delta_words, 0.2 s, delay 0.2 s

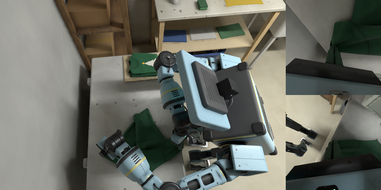R 176 1055 250, 8 91 -41, -69 -25 -68, 4. L -236 1042 219, -44 90 -3, 69 31 -65, 2. Base. Camera 1940, -2 88 48, 100 3 0

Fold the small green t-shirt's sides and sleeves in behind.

R right 0 open 2 L left 12 down 8 near 4 tipleft 2 close 1 B500500500
